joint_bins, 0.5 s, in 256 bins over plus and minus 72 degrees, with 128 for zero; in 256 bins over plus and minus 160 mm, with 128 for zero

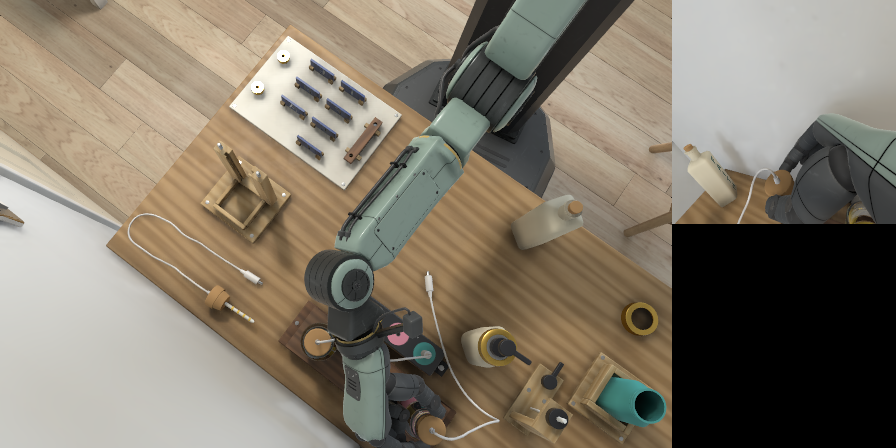R joints 11 23 77 55 -68 2, 724 101 192, -2 82 -58, 100 2 -2, 18, tips 20 30 149, 20 80 150, 8 54 75, -13 51 68. Torso joints 736. Camera 669 -71 1032, -17 -9 -98, -46 89 0

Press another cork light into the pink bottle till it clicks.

128 127 123 131 133 122 7 128 128 128 128 128 128 128 128 128 128 128 128 128
